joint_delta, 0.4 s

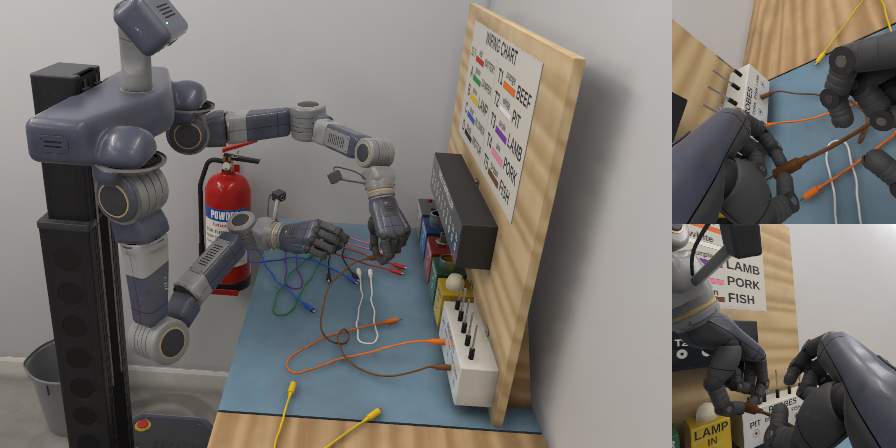R joints 19 12 -74 111 99 81 -74, 491 -73 193, 93 1 -37, 28 -67 68, 11, tips 18 28 106, 18 65 108, 6 44 74, -10 40 66, -21 39 59. L joints 11 95 -90 65 104 -58 -17, 564 -64 158, -2 3 -100, -38 92 3, 0, tips 17 -36 106, 19 -56 107, 7 -45 63, -10 -43 56, -22 -42 51. Torso joints 559. Base. Camera 468 -1266 786, 0 91 -41, 100 3 7

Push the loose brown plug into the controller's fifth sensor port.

R494507503496505505501499t500500500i500500500m500500501r500500499l501500500 L501498501497501499495500t502486493i503515489m500500500r500500501l500500500 B501501499
